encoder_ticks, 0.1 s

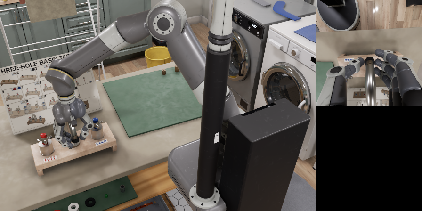R joints -30 28 24 99 -31 64 -40, 418 418 171, 0 0 -100, 13 99 0, 29, tips 0 -26 176, 30 24 178, 0 26 178, -30 24 178. Torso joints 813. Base. Camera -586 558 1054, 71 -35 -61, -45 -89 -2
1702,2372,2325,3180,1692,2781,1591,29,0,-26,176,30,24,178,0,26,178,-30,24,178,813,0,0,2048

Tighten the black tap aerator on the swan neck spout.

1690,2369,2310,3181,1702,2779,1661,26,0,-24,175,30,25,178,0,24,177,-30,24,178,813,0,0,2048
